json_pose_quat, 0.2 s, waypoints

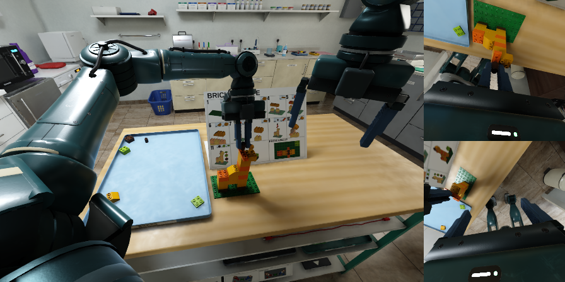R 444 6 315, 0 0 -100, 0 -100 0, 110. L 472 176 192, -28 -25 -93, 66 -75 0, 15. Base. Camera 103 47 483, 68 43 -59, 54 -84 0
{"right": {"position": [0.444, 0.006, 0.315], "rotation": [0.000, 1.000, 0.000, 0.000], "gripper": 0.110}, "left": {"position": [0.472, 0.176, 0.192], "rotation": [0.067, 0.919, 0.346, -0.180], "gripper": 0.015}, "base": [0.000, 0.000, 0.000]}

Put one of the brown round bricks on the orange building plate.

{"left": {"position": [0.472, 0.176, 0.189], "gripper": 0.000}}
